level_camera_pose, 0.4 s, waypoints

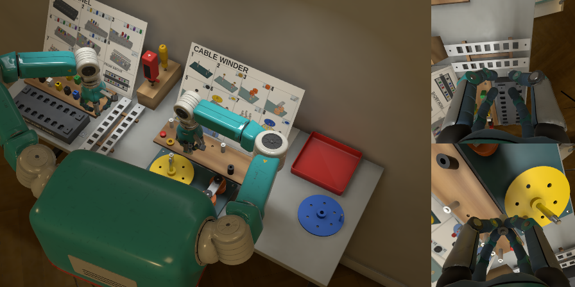R -70 1564 1075, 0 100 -1, -95 0 30, 11, tips 0 -12 122, 12 0 122, 0 12 122, -13 0 122. L -372 1490 1178, 0 100 -1, 18 -1 -98, 28, tips 0 21 123, 21 0 123, 0 -21 123, -21 0 123. Base. Camera 1675, 1 82 57, 100 -1 0
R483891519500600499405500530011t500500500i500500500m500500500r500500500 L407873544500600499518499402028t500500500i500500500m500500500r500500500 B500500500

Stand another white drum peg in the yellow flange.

R476897512500600499400500510000t500506497i489500494m500490494r511500494 Lt500499500
